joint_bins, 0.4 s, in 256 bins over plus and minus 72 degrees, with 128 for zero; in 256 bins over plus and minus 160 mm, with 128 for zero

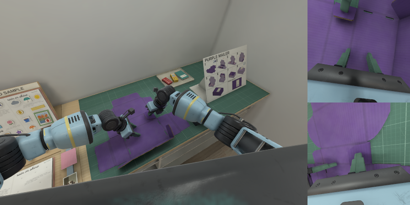R joints 59 16 -57 68 58 -68 16, 554 -60 33, 18 38 -91, 40 -87 -29, 0. L joints 69 29 -90 90 67 -45 -10, 459 33 18, 16 -48 -86, -95 -32 0, 49. Torso joints 506. Base. Camera 105 -12 630, 66 -11 -74, -16 -99 0

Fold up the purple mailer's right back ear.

126 130 129 132 132 123 128 1 129 129 128 130 128 127 129 115 128 128 128 128
